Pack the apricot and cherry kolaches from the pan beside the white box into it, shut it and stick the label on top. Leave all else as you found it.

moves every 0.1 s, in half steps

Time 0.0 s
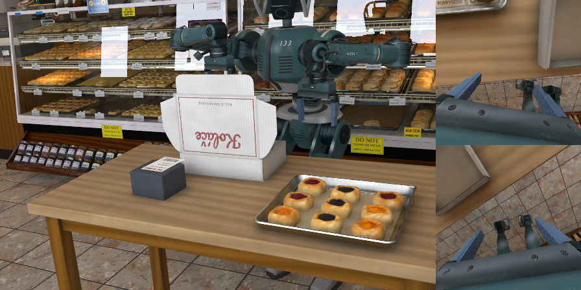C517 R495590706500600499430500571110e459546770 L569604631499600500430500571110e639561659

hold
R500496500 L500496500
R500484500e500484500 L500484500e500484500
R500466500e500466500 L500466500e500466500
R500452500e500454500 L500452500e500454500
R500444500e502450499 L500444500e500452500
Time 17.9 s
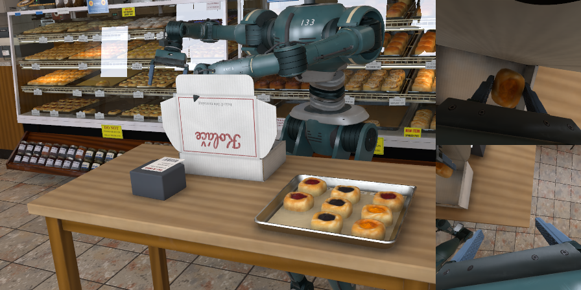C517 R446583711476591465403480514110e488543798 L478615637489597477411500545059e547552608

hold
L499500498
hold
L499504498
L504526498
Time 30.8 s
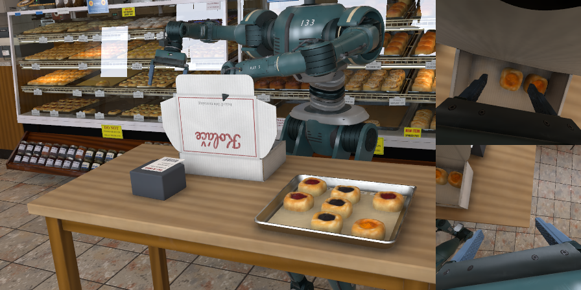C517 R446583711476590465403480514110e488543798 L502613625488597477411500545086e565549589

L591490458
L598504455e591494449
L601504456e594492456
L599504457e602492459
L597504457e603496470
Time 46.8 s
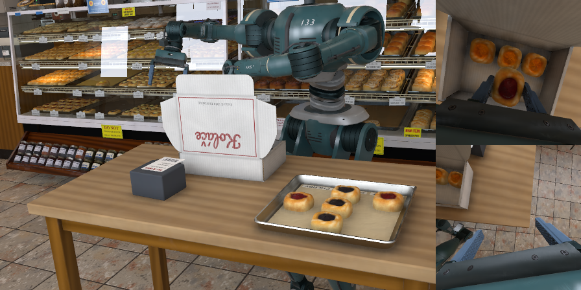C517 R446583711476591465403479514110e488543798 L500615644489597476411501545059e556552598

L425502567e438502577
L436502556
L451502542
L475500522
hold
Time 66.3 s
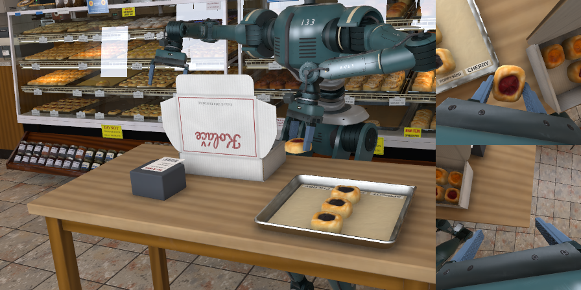C517 R446583711476591465403479514110e488542798 L548615604478597487450500587058e625549574

L447500571500464500500
L448500573500462500500e372518504
L447500571501462502500e375516516
L449502570501464502500
L448502573500464500500
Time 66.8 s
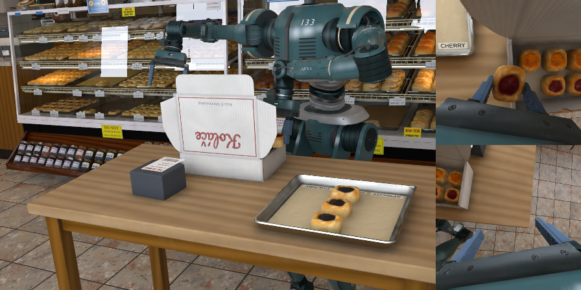C517 R446583711476591465403479514110e488542798 L535615623483597480425500566058e592554576

L449500572502464499500
L456500562502468499500
L467500548501476502500
L483500525501486502500
L495500509
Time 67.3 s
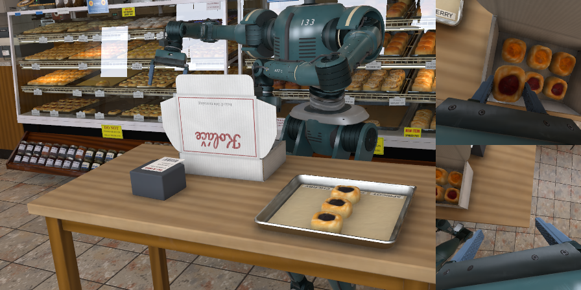C517 R446583711476591465403480514110e488542798 L525615637488597477411500545058e572559586

L500500500500500500500
hold
L500504500
L500526500e499506503
L500552500500498500500
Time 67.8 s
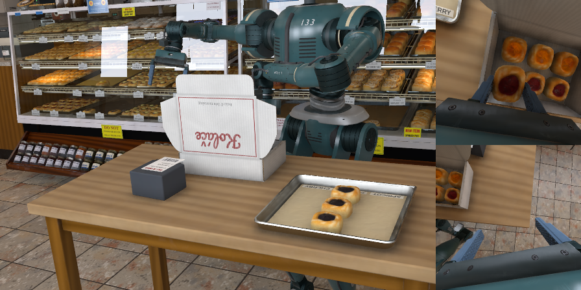C517 R446583711476591465403480514110e488542798 L525619637488597477411500545058e572560586

L501574502
L501580502
L501570502
L500550500
L500526500
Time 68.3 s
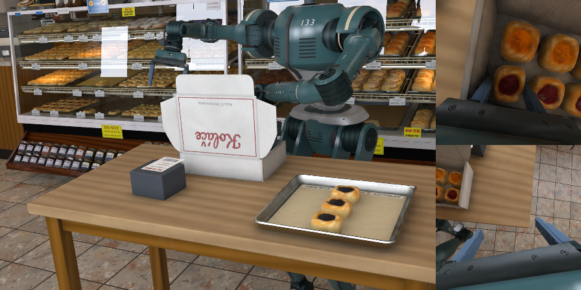C517 R446583711476590465403480514110e488543798 L525636637488597477410500545058e573569589

L500510500500500500515
hold
L500500500
hold
hold
hold
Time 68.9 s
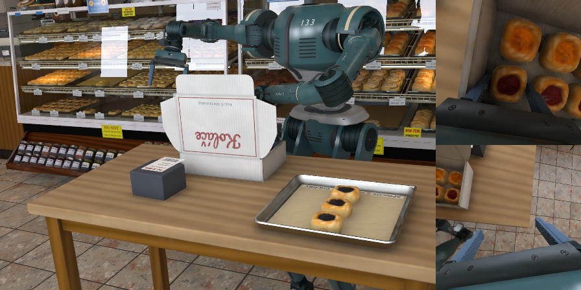C517 R446583711476590465403480514110e488543798 L525636637488597477410500545073e573570589

L500474500e494480496
L500446500
L498420501
L499406498500502500461
L499398494498510501500
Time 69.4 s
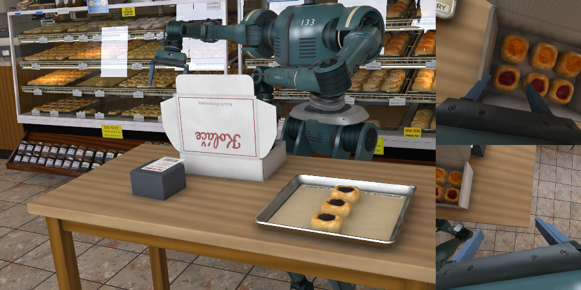C517 R446583711476591465403480514110e488542798 L525618637487597477411499546069e572562587

L500402491496520500500e500438485
L500412487494528501500e506436484
L500422485494532501500
L500426485495534503500
L501428484495534503500
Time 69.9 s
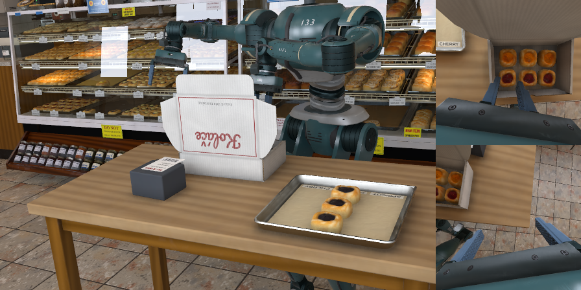C517 R446583711476590465403480514110e488543798 L525596633480595477427501568034e575548583

L502426486493534503500
L500428487492534502500
L499438487494530501500
L499452489496522502500
L501474493498512501500
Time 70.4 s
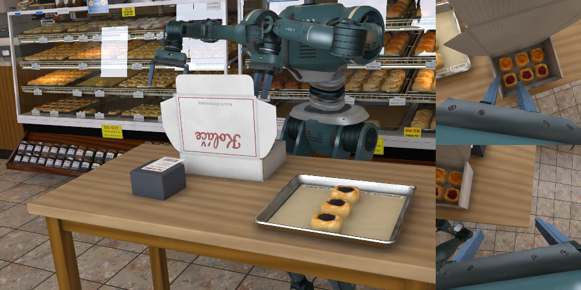C517 R446583711476590465403480514110e488543798 L525580630472594478446504584034e581538580

hold
hold
hold
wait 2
B499497503
B496492508
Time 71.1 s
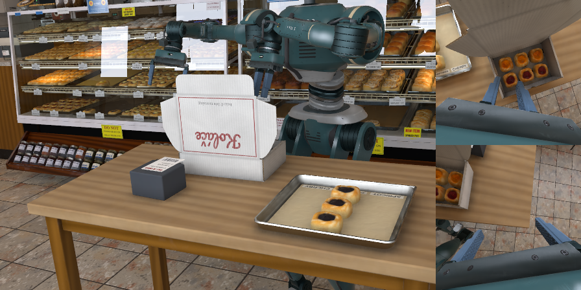C517 R446582710476591465403479513110e488543798 L525580630472594478446504584034e582537580

L499500503 B494486514
B492481519
B490476524
B488471529
B487467533
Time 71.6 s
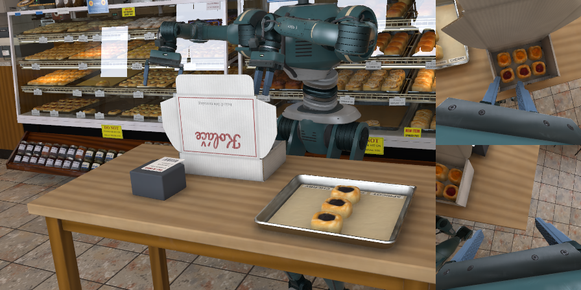C517 R441582711479591463402479505110e477543801 L527580638474594476440504580034e586537591

B486465536
B485463538
B485462539
B485462539
B485463537
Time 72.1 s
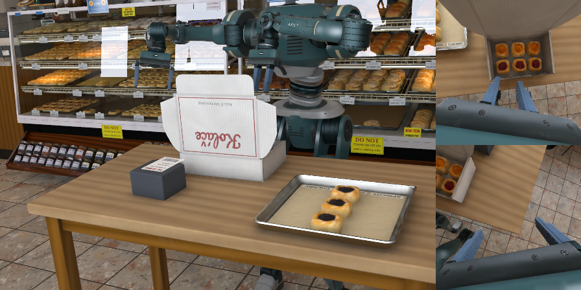C517 R432583711484591460402480492110e456543805 L528580651478594472429504570034e593537612

B486465535
B487467533
B488471529
B490475525
B492480521
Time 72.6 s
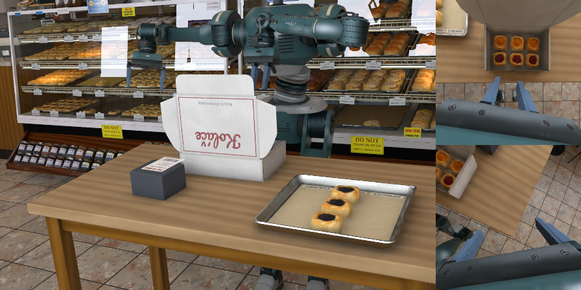C517 R426583710489590459404480481110e438543806 L527580661481594470422504562034e597537630

B494486515
B496492509
hold
hold
R502500496500500500460 L498498498500502500500
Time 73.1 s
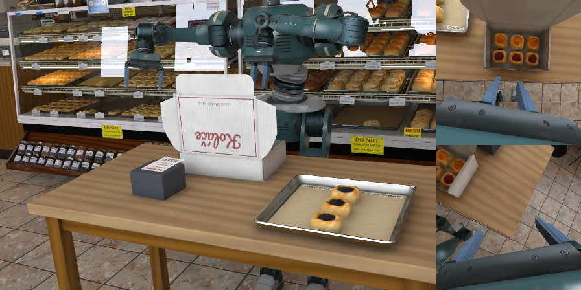C517 R425583709490591459404480479110e434543806 L527580662482594470421504561034e598537635

R507496483500494498460 L483490493498510500500
R514492469500488496460 L467480486496520500500
R521490452500482494460 L450472480496530500500
R526488440500476494460 L442468478496534502500
R529486434500474494460 L442464476494536502500
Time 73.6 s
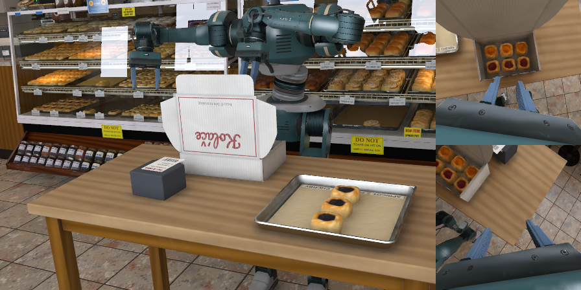C517 R429580698500591458408483465069e429542797 L517574658475593472436506577034e594535635

R529484434500474494461 L442464478494536502500
R529484432499474492500 L440464476494538502500
R529484432499476492500 L440466476494538502500
R529484434500476494500 L440466476494536502500
R531484434500474494500 L440464478494536500500
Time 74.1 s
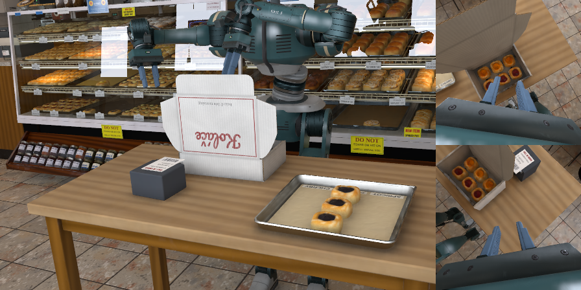C517 R437576681515590460417489445034e423542777 L501565652465591478465509593034e588533636

R529484434499474492500 L442464478494538500500
R529486434499474492500e497490426 L442466478494538502500
R527486434497476492500 L444470474494536502500
R525486434498474494500 L446470470494536502500
R521492434500474494500 L450476468494536502500
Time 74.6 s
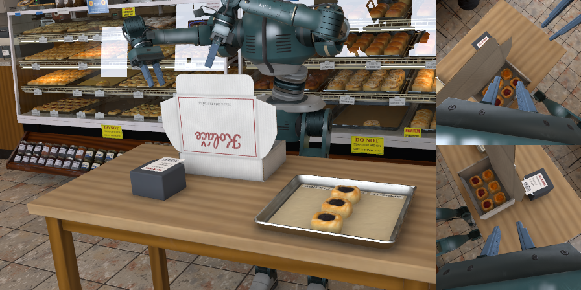C517 R444572663530589465432494427034e422540757 L486556646458590487498514599034e580531638

R519496432499474492500 L451480463494538502500
R517500433499476492500 L455484457494538500500
R511502433500476494500 L456488453494536502500
R507506433498476494500 L460492451494536502500
R505510435498478494500 L464498446494536502500
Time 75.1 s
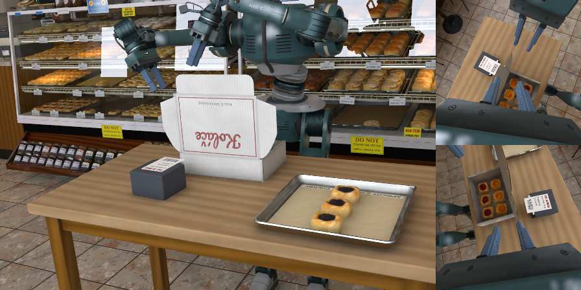C517 R447573646543586473451497413034e427541735 L475552634454589498530518594034e571531642

R502512448500482494500 L470500450494532500500
R499510462500486496500 L479502457494524500500
R499504480 L488500477496514500500
R500500494
L500498498
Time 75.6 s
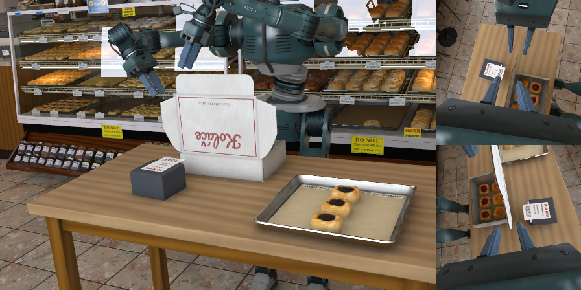C517 R447574639548585477458499409034e433542724 L471553627454589502544520587034e563531646

hold
hold
R504516496500502500500 L498510504
R510530493500506500500 L497520508
R518542493502506500500e498514504 L499528510
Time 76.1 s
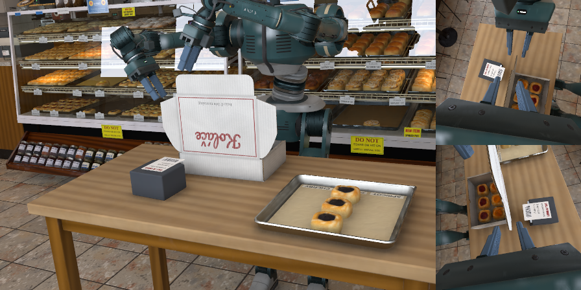C517 R449578638547585475456498410034e432544724 L470555628454589502544521587034e564532645

R519546491502506500500e500514502 L503530508e513514491
R521542490 L505528508e515512491
R517532491 L503522508e512510493
R510516495 L502514504
L500504500
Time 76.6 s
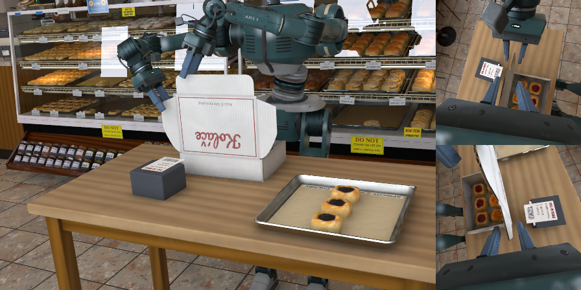C517 R452586636547585475454499411034e433546724 L471561629454589502544521588034e566535643

R500500500 L500500500
R500500500500500500466
hold
R500500500
hold
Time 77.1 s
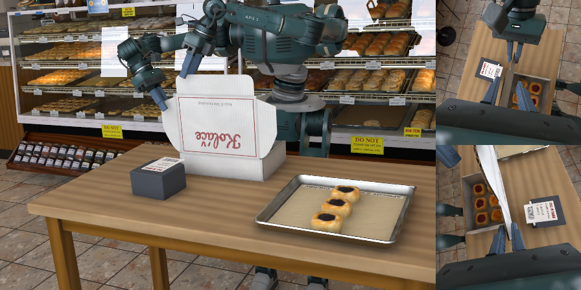C517 R452586636546585475454499411009e433547724 L471561629454589502544521588034e566535643

hold
hold
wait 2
L500500502
L505500512
R500500500498500500500 L512502521
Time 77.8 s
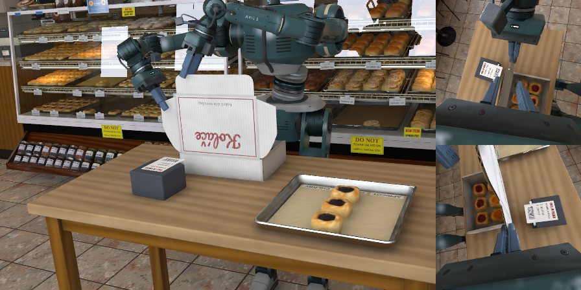C517 R452586636547585476454500411002e433547723 L471560630454589502544521587034e567535643

L516508529
L519514535
L519528537502500500500
L517542537
L512556529
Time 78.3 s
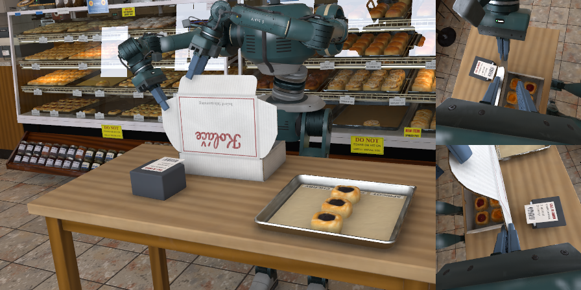C517 R453586637546585475455498410002e432547724 L476564638453588501543522587035e573539640

L507564520e516530493
L502564506e510524495
L498552498e500520500
L498512496502500498500
L502466496
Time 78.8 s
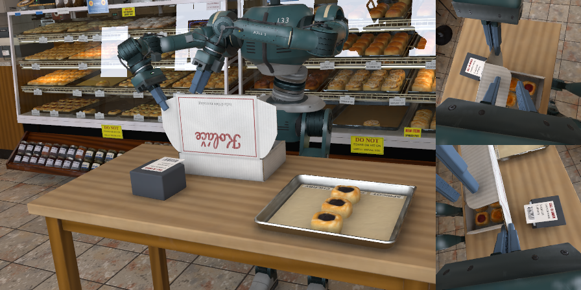C517 R453586636546585475454499411002e433547724 L476574640453588502543521588034e575543639

L514434493
L531426486504500500500
L558450472506500500500
L579480458506502500500
L591500451508502499500
